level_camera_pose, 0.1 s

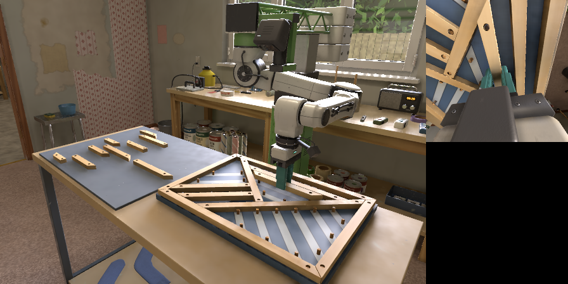R 215 416 772, 0 100 0, 67 0 74, 21. Base. Camera 468, 0 35 94, 100 0 0
R554604443500600500567500574021 B500500500

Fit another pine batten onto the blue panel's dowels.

R554606443500600500567500574000
